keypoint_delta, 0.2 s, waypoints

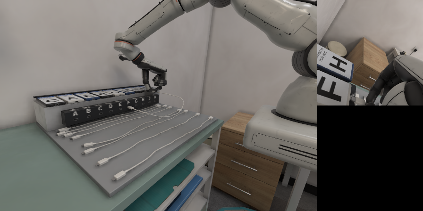R -5 155 816, 20 98 3, 82 -18 55, 0, tips 21 55 155, 27 71 157, 9 62 99, -14 58 88, -30 57 79. Base. Camera 254, 1 27 96, 100 -5 0

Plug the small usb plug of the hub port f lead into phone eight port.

R500500500500500500500500500t504505498i501495497m500500500r500500499l501500500 B500500500
